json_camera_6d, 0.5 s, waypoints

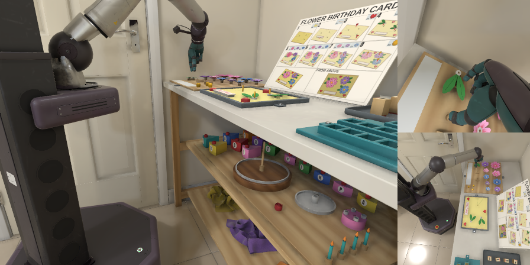R -30 -323 1154, 1 96 26, -20 -26 95, 46, tips 15 5 124, 15 88 125, 7 44 74, -10 40 66, -22 39 59. Base. Camera 901, 0 -95 -31
{"arm": {"position": [-0.030, -0.323, 1.154], "rotation": [-0.980, 0.065, -0.187, -0.198, -0.256, 0.946], "gripper": 0.046, "thumb": [0.015, 0.005, 0.124], "index": [0.015, 0.088, 0.125], "middle": [0.007, 0.044, 0.074], "ring": [-0.010, 0.040, 0.066], "little": [-0.022, 0.039, 0.059]}, "base": [0.000, 0.000, 0.000]}

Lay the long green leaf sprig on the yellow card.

{"arm": {"position": [-0.049, -0.322, 1.213], "rotation": [-0.935, 0.121, -0.333, -0.353, -0.241, 0.904], "gripper": 0.046, "thumb": [0.015, 0.004, 0.125], "index": [0.016, 0.088, 0.126], "middle": [0.007, 0.044, 0.073], "ring": [-0.010, 0.040, 0.065], "little": [-0.021, 0.039, 0.059]}, "base": [0.000, 0.000, 0.000]}
